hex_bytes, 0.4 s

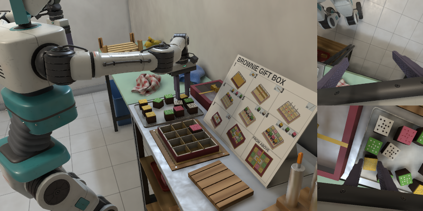R 69 578 1183, 0 100 0, -88 0 -48, 40. L -494 384 1351, 0 100 0, -72 0 69, 128. Base. Camera 620, -4 47 88, 100 8 0

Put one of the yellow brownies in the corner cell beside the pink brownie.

7FD801804800800800B85800800800800800800000800800800
